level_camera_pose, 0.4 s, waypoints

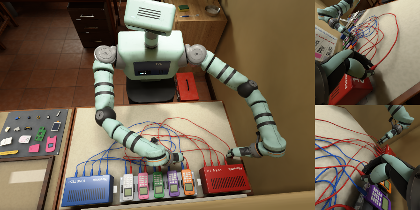R 112 820 184, -1 100 1, 100 1 8, 5, tips 12 29 104, 20 47 105, 6 47 105. L 400 832 213, -1 100 0, 100 1 8, 5, tips 13 -30 104, 21 -48 106, 5 -49 105. Base. Camera 892, 3 86 51, 100 -4 0
R528705296499600501600501508005t500500500i500500500m500500500 L600708303499600500600501508005t500500500i500500500m500500500 B500500500

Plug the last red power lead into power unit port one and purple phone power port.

R528710293500600500600500508000t501516494i499493497m499491496 L600710299500600500600500509000t502484494i498509496m500506496
